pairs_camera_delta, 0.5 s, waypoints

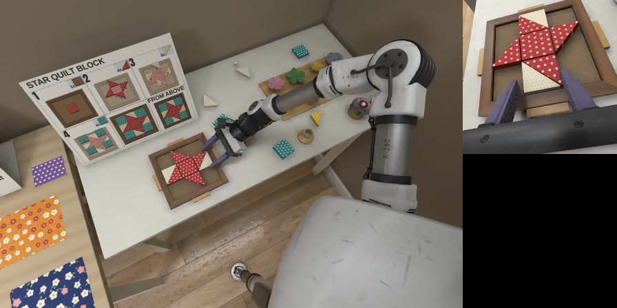R -72 6 843, -72 57 41, -46 -82 34, 58. Base. Camera 814, 3 -39 -92

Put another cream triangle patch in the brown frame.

position x=-7 y=+13 z=-8 rotation rx=+0.1 ry=+0.2 rz=+0.9 grip=-45 | base forward=+0 left=+0 turn_left=+0.0
